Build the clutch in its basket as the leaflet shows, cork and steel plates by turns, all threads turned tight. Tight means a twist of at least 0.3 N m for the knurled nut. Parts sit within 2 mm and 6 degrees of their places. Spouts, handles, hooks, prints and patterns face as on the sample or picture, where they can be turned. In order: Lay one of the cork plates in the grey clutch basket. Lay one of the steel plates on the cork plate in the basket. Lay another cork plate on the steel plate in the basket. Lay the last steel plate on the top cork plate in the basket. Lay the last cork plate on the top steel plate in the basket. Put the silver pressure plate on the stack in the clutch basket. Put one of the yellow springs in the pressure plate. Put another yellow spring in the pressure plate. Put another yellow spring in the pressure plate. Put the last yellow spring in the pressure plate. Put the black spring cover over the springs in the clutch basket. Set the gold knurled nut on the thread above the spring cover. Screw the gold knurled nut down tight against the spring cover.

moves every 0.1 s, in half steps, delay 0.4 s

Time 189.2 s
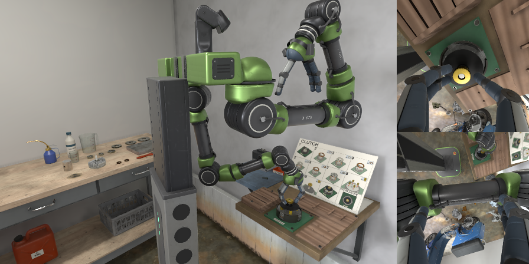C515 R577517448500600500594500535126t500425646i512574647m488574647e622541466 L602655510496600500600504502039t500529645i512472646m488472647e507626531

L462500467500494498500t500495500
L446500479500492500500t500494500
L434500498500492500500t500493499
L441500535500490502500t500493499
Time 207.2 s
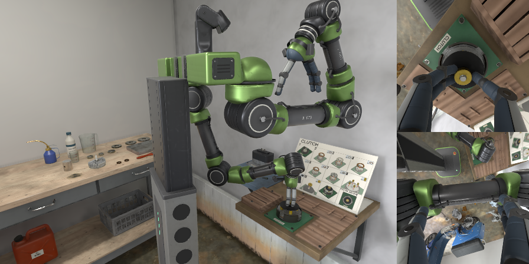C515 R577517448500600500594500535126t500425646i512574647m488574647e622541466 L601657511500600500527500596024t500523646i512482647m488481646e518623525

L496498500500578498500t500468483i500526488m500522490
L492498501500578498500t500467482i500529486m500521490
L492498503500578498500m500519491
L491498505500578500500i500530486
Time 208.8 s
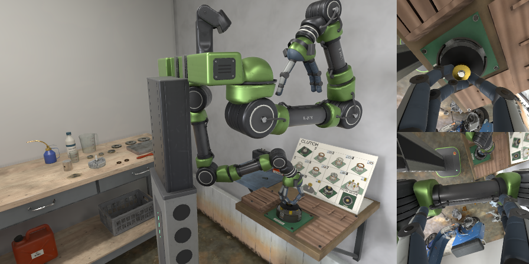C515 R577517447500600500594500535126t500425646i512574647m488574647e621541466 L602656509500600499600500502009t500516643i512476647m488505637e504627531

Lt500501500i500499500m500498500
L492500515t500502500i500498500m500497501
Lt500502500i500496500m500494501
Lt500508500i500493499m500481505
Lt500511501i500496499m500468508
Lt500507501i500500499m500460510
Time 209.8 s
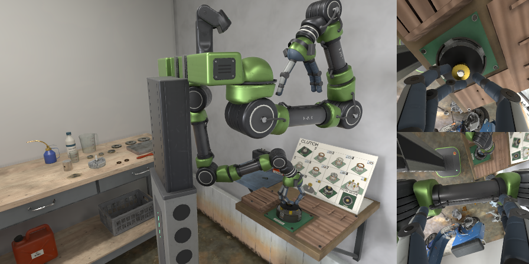C515 R577517447500600500594500535126t500425646i512574647m488574647e621541466 L603656509501600499600499502028t500529645i512470647m488498637e505626531

Lm500470502
Lm500511501
Lm500524501
Lm500523500
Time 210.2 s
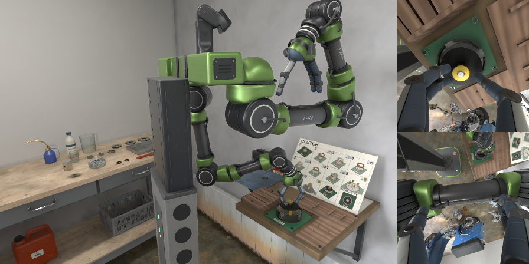C515 R577517447500600500594500535126t500425646i512574647m488574647e621541466 L602656510500600500600500502046t500529645i512471647m488462647e505626531

hold
Lm500506499
L496498500i500501499m500502499
L498498498t500494499i500506499m500505499
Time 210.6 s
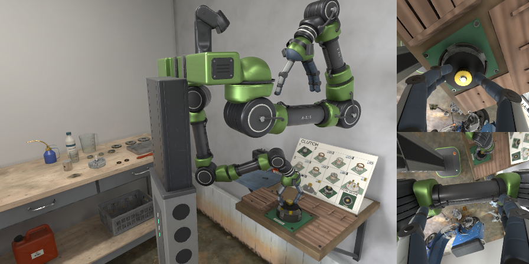C515 R577517448500600500594500535126t500425646i512574647m488574647e622541466 L602657511500600500600500502043t500529645i512472647m488466648e504627531

L500498496498492500500t500498501i500502500m500503500
L500498496498474500500t500495499i500504499m500505499
L500498498500448500500t500487496i500510497m500511497
L498498498500420500500t500500501i500499500m500500501
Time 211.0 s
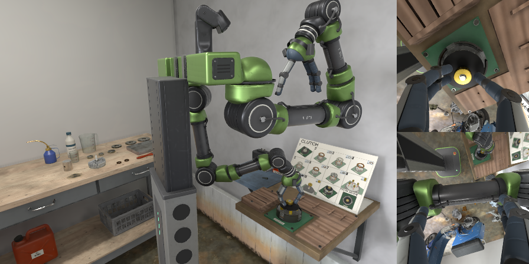C515 R576517448500600500594500535126t500425646i512574647m488574647e622541465 L601657511500600500600500502038t500528645i512474646m488473646e504627531

L498498500500400500500m500497501
L498498500500390500500t500505502i500495502
L498498500502396500500t500500501i500500501m500499500
L500498500502412500500t500499499m500501500
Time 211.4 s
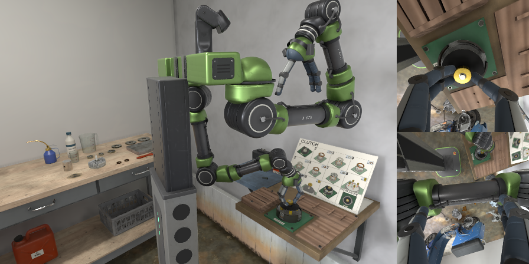C515 R577517448500600500594500535126t500425646i512574647m488574647e622541466 L602657510500600500597500525026t500522644i512479645m488480645e506626530

L500498500502438500500t500498499
L498500500500466500500
hold
Lt500499500
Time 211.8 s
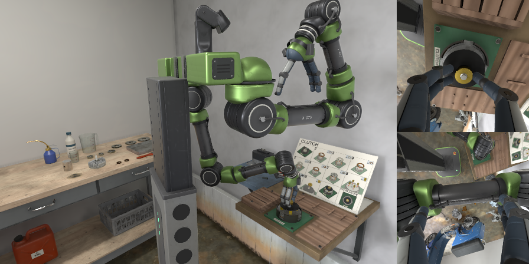C515 R577517448500600500594500535126t500425646i512574647m488574647e622541466 L602656510500600499571501571033t500526646i512475647m488476646e511625528

Lt500501500i500505500m500504500
hold
Li500505500m500505500
Li500505500m500505500
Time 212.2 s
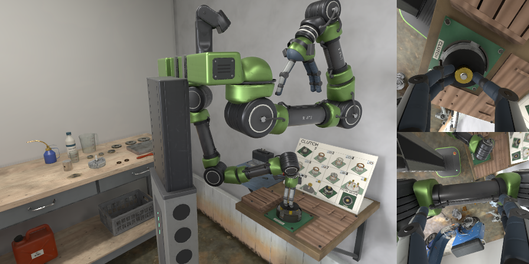C515 R577517448500600500594500535126t500425646i512574647m488574647e622541466 L602656510500600499555500584031t500525645i512477647m488477646e515625526

Li500505500
Lt500499500i500501499m500499500
Lt500486496i500510496m500508497
Lt500474489i500520491m500517492
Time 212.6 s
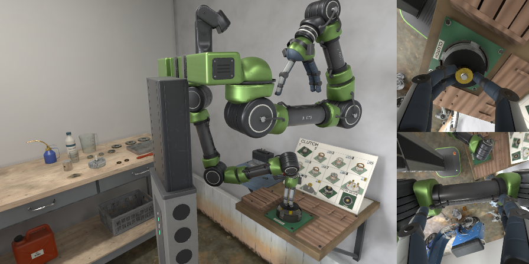C515 R577517448500600500594500535126t500425646i512574647m488574647e622541466 L602657510500600499555500584028t500526645i512481647m488481646e515625526

Lt500471487i500523490m500520491
Lt500470485i500526488m500519491
L496496500t500470485i500527487m500520491
hold
L496496500500506500500
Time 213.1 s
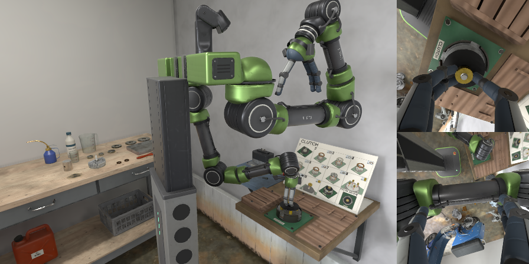C515 R577517448500600500594500535126t500425646i512574647m488574647e622541466 L602657510500600499555500584022t500523645i512482646m488486645e515625526

L496496500500518500500
L496496500500534498500
L496496502500554498500
L496496502500566498500
L496496502500574500500i500529486m500517492
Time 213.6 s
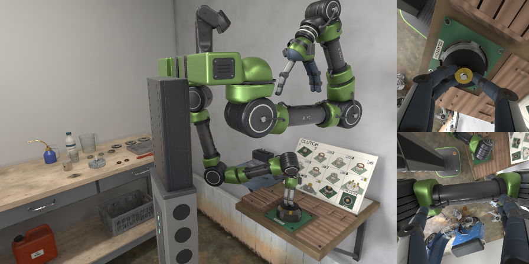C515 R577517448500600500594500535126t500425646i512574647m488574647e622541466 L602657510500600499555501583020t500522644i512483646m488487645e515625526

L496496503500578500500
L493498507502578498500i500531485m500510495
L493498509500572498500t500473487i500533484m500506497
L493498509500560498500
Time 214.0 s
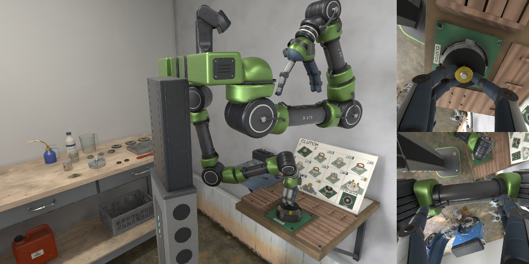C515 R577517447500600500594500535126t500425646i512574647m488574647e622541465 L602657509500600499577501563019t500522644i512481646m488490644e510626528

L495498509500542498500i500534483m500503499
L495498511500524498500i500530487m500507496
hold
hold
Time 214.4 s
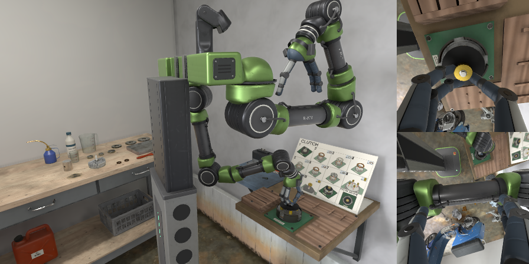C515 R577517447500600500594500535126t500425646i512574647m488574647e622541466 L602657508499600499597501526013t500518642i512479647m488498641e506626530

Li500532485m500499501
hold
Lt500481491i500525490
Lt500493497i500509497m500499500
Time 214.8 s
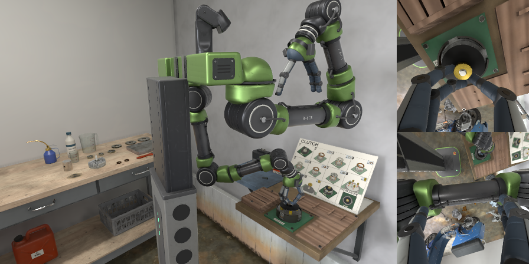C515 R577517447500600500594500535126t500425646i512574647m488574647e622541466 L602656508500600499599501513009t500517642i512479647m488504638e505626531

Lt500501500i500499500
Lt500502500i500498500m500498500
Lt500503500i500498500m500496501
Lt500503500i500497500m500495501
L497500512502500500500t500509501i500496499m500475507
Lt500509502i500497499m500467509
Lt500505502i500499499m500460510
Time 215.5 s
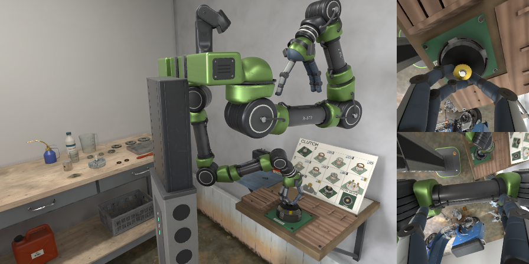C515 R577517447500600500594500535126t500425646i512574647m488574647e622541466 L602656509500600499599500512013t500520643i512476648m488504637e505626531

Lt500500502m500458510
Lm500458508
Li500501500m500479503
Lm500507500
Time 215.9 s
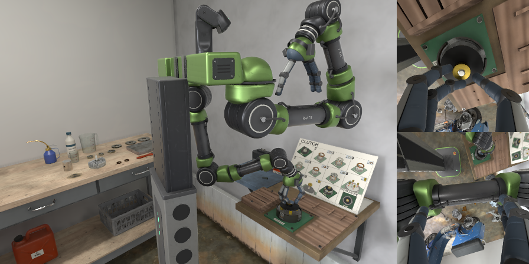C515 R577517447500600500594500535126t500425646i512574647m488574647e622541466 L603655509501600499599500512028t500529644i512472647m488495638e506626531

Lm500516500
Lm500515499
hold
hold
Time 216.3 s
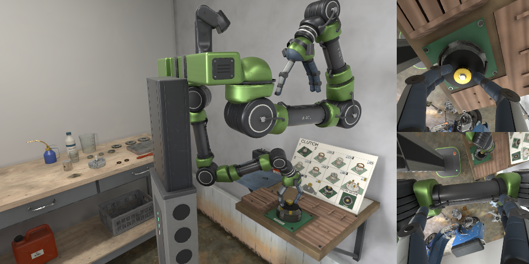C515 R576517448500600500594500535126t500425646i512574647m488574647e622541466 L602656511500600499599500512047t500528646i512472647m488456647e505626531

hold
L496500503t500499500
L493500505500498498500t500496499i500503500m500503500
L493500505500484500500t500499500i500502500
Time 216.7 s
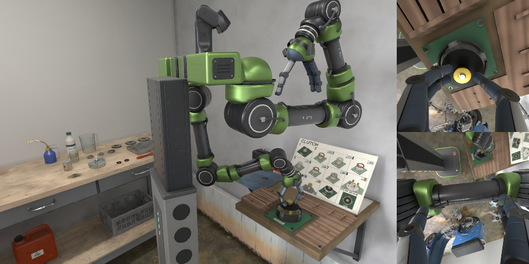C515 R577517448500600500594500535126t500425646i512574647m488574647e622541466 L602656510500600500599500512039t500528646i512473647m488471647e505626531

L496500503502464500500t500496499i500503499m500503499
L496498500502438500500t500501500i500501500m500501500
L498498500500416500500
L498498500500402500500
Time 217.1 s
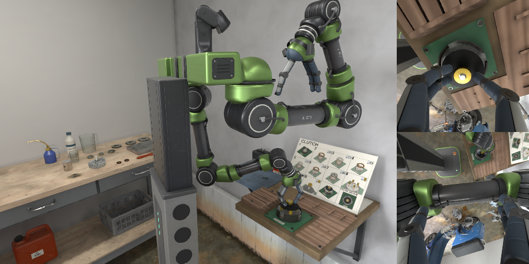C515 R577517448500600500594500535126t500425646i512574647m488574647e622541466 L602657511500600500599500513035t500526645i512474647m488474647e504626531

L498498500500398500500
L500498500502410498500t500495499i500504499m500503499
L500498500502430498500t500489497i500508498m500508498
L500498500502456500500t500498500i500502500m500502500
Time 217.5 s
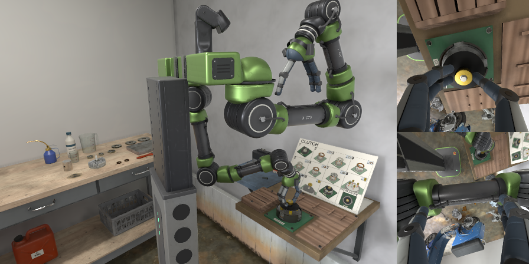C515 R577517448500600500594500535126t500425646i512574647m488574647e622541466 L601657511500600500589500546034t500526645i512475647m488475646e508626529

Lt500493498i500504499m500504499
Lt500502501i500497501m500498501
Li500498501m500502501
Lt500495499i500503500m500503500
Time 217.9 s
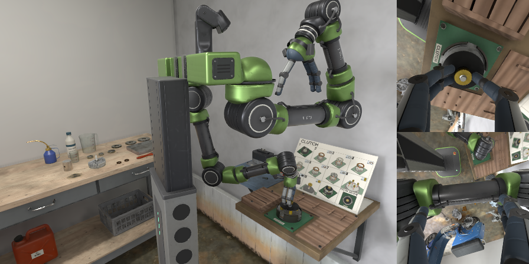C515 R577517448500600500594500535126t500425646i512574647m488574647e622541466 L601657511500600500556500583026t500523644i512480646m488479645e514625526

Lt500481493i500515496m500513496
Lt500470486i500524491m500521491
Lt500468483i500523489m500523489
Lt500468483i500524489m500524489
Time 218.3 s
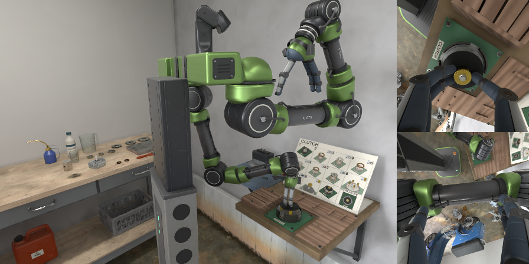C515 R577517448500600500594500535126t500425646i512574647m488574647e622541466 L601656511500600500551500586029t500524645i512478647m488479646e515624526

L496498498500504498500t500469484
L496498498500514498500m500524490
L496498500500528498500
L496498500500538500500
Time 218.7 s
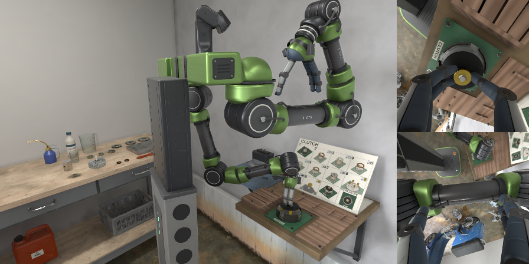C515 R577517448500600500594500535126t500425646i512574647m488574647e622541466 L601657511499600500551500586021t500521644i512482645m488482645e515624526

L496498500500544500500
L496498500500546500500
L496498500500546500500i500521491m500525489
L496498500500546500500
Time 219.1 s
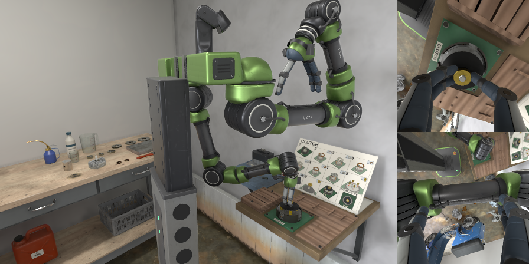C515 R577517448500600500594500535126t500425646i512574647m488574647e622541466 L601657511500600500558500581021t500521644i512483645m488481646e514625526

L496498502500546500500
L496498503500546498500
L494498503500548498500
L496498503500548498500
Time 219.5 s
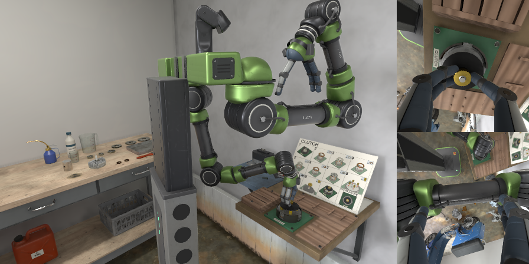C515 R577517448500600500594500535126t500425646i512574647m488574647e622541466 L601657511500600500578500563021t500521644i512483645m488482646e510626528

L496498503500548500500
L496498503500548500500
L496498503500546500500
L498498500498532498500i500518492m500526489
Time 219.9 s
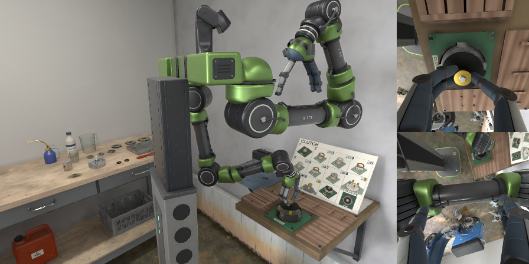C515 R577517448500600500594500535126t500425646i512574647m488574647e622541465 L601657511500600500591500541021t500521644i512483646m488482646e506626530

hold
Li500513494m500528488
L498498496500504500500
L497498496500504500500
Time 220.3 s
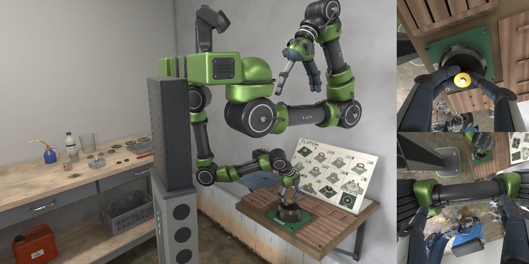C515 R577517448500600500594500535126t500425646i512574647m488574647e622541466 L601657512500600500598500521019t500520644i512488644m488481646e505626531

hold
hold
Lt500484494i500506498m500515495
Lt500499500i500501500m500501500
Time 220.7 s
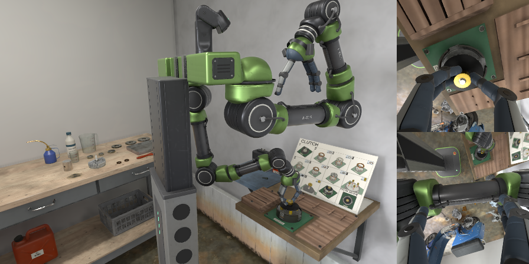C515 R577517448500600500594500535126t500425646i512574647m488574647e622541466 L601657512500600500599500517018t500520644i512489644m488480646e504627531

Lt500501500i500499500m500499500
Lt500502500i500498500m500498500
Lt500502500i500496500m500497500
Lt500507500i500487501m500493500
L500498496t500508501i500484502
Lt500507501i500486502
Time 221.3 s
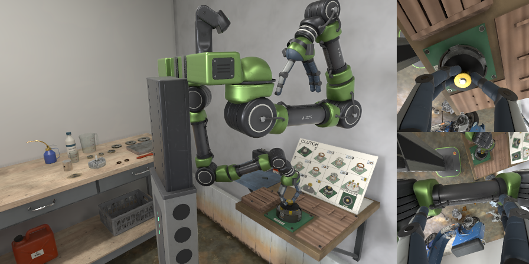C515 R576517448500600500594500535126t500425646i512574647m488574647e622541466 L601657512500600500599500516022t500523644i512488644m488478647e504627531

Lt500501501i500493501
Li500498500
L496492502
L496478500
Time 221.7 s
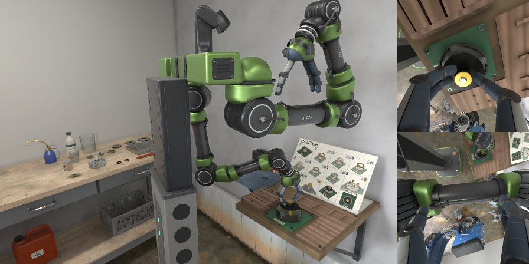C515 R577517448500600500594500535126t500425646i512574647m488574647e622541465 L601657512500600500599500516039t500530645i512475646m488472647e504627531

L494458499
L488442499
L472428497
L449416492
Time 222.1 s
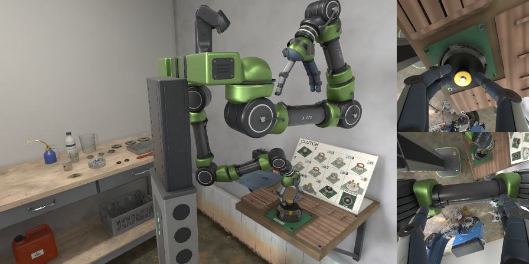C515 R577517448500600500594500535126t500425646i512574647m488574647e622541465 L601656512500600500599500516042t500530646i512471646m488471647e504627531

L439416491
L443430491
L460454495
L478476497
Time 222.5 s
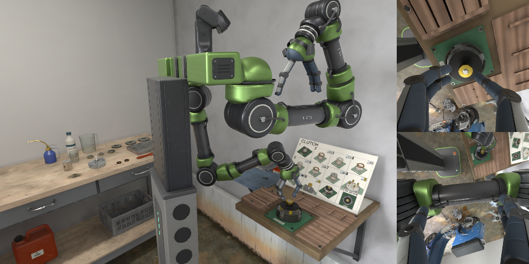C515 R577517448500600500594500535126t500425646i512574647m488574647e622541466 L598645511500600500599500515042t500530646i512471646m488471647e505626531

hold
hold
hold
hold
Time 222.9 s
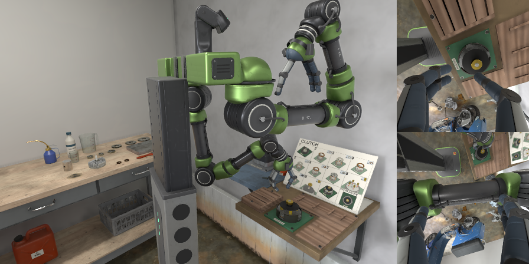C515 R576517448500600500594500535126t500425646i512574647m488574647e622541466 L590636510501600500599499515042t500530646i512471646m488471647e504627531

hold
hold
hold
hold
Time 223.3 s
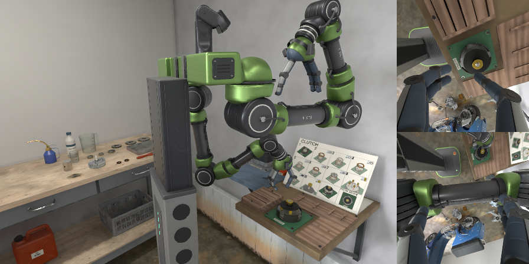C515 R577517448500600500594500535126t500425646i512574647m488574647e622541466 L590635510500600500599500515042t500530646i512471646m488471647e504627531

hold
hold
hold
hold
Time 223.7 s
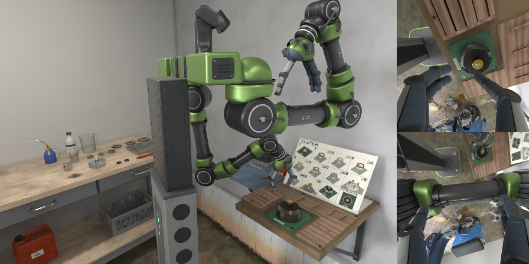C515 R577517448500600500594500535126t500425646i512574647m488574647e622541466 L590635510500600500599500515042t500530646i512471646m488471647e504627531

hold
hold
hold
hold
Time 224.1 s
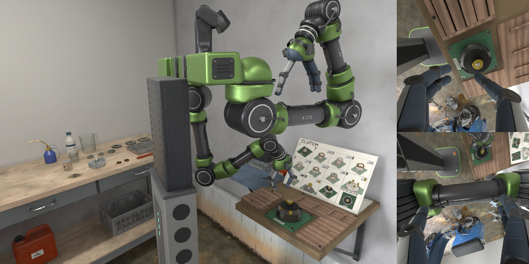C515 R577517448500600500594500535126t500425646i512574647m488574647e622541466 L590635510500600500599500515042t500530646i512471646m488471647e504627531

done
